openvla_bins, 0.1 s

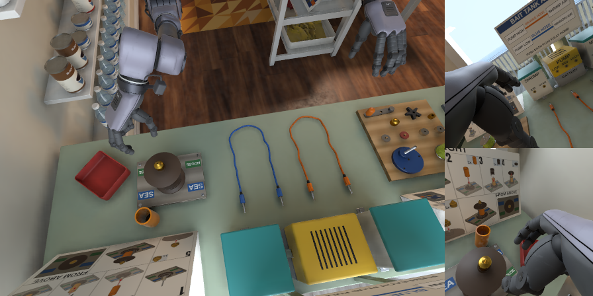R -209 -19 593, 19 58 79, -78 57 -23, 56, tips 15 11 124, 24 82 126, 5 82 125, -11 40 66, -27 38 59. L 377 -227 610, 2 74 67, -18 -66 73, 96, tips 15 12 123, 26 -105 124, 5 -106 125, -16 -106 122, -40 -102 103. Base. Camera 740, -4 -42 -91

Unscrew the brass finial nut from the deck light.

134 136 128 138 121 131 84 128 128 128 128 126 128 128 126 128 128 128 128 128 128 128 128 128 128 128 128 128 255 128 128 128 128 128 128 128 128 128 128 128 128 128 128 128 128 128 128
